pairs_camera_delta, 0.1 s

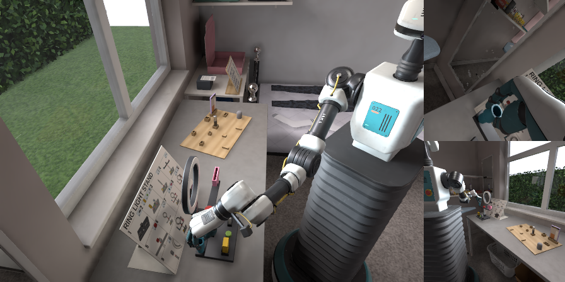R -36 331 859, -13 78 61, -94 10 -33, 12, tips -3 32 123, 25 53 125, 8 65 130, -10 43 56, -22 41 51. Base. Camera 1002, -4 -78 -63

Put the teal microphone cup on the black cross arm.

position x=+1 y=-4 z=+2 rotation rx=+0.6 ry=+0.4 rz=-0.4 grip=-12 thumb thumb_x=+26 thumb_y=+54 thumb_z=-31 index index_x=-7 index_y=-23 index_z=-12 middle middle_x=-4 middle_y=-37 middle_z=-22 ring ring_x=+0 ring_y=+0 ring_z=+0 little little_x=+0 little_y=+0 little_z=+0 | base forward=+0 left=+0 turn_left=+0.0
